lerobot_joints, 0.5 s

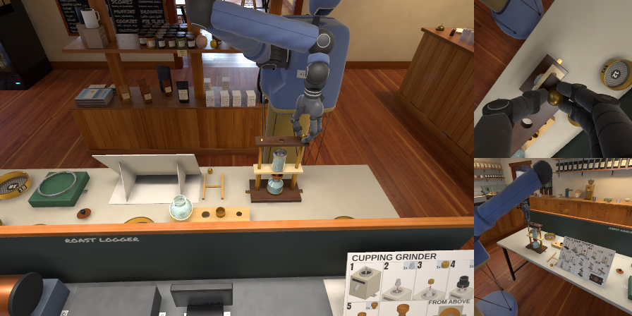R joints 130 38 -113 121 -77 27 135, 631 -170 1141, 0 0 -100, 82 57 0, 12, tips 0 -18 176, 15 15 177, -15 19 178. Torso joints 670. Base. Camera 1480 -507 1763, -76 6 -65, 7 100 1
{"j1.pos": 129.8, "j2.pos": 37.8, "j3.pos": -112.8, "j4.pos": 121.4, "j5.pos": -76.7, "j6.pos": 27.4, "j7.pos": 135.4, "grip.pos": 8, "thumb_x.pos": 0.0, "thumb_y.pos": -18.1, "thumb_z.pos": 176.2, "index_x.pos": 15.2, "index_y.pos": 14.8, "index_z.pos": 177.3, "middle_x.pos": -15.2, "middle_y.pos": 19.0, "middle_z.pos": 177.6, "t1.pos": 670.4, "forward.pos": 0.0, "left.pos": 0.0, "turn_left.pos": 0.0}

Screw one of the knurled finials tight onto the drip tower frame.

{"j1.pos": 128.8, "j2.pos": 38.0, "j3.pos": -111.6, "j4.pos": 121.1, "j5.pos": -77.6, "j6.pos": 27.2, "j7.pos": 167.0, "grip.pos": 0, "thumb_x.pos": 0.0, "thumb_y.pos": 1.0, "thumb_z.pos": 167.8, "index_x.pos": 15.2, "index_y.pos": 3.3, "index_z.pos": 172.1, "middle_x.pos": -15.2, "middle_y.pos": 4.0, "middle_z.pos": 172.3, "t1.pos": 670.7, "forward.pos": 0.0, "left.pos": 0.0, "turn_left.pos": 0.0}
